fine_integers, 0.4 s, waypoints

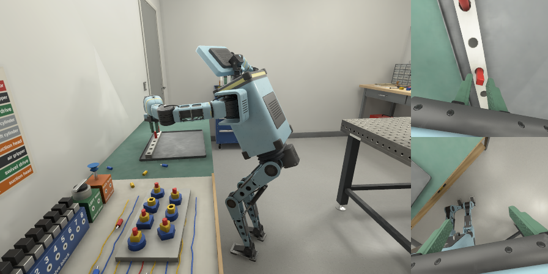R 307 -303 331, 0 0 -100, 0 -100 0, 110. L 606 263 78, -3 -1 -100, -99 -15 3, 28. Base. Camera -424 1340 528, 48 -81 -33, -87 -49 -4
30737,-30278,33102,-31375,-8,10,11000,60621,26311,7846,23632,-20295,-322,2755,0,0,0

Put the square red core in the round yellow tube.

30719,-30282,33110,-31375,-8,6,11000,60623,26305,7434,23636,-20309,-306,2755,-9,11,0
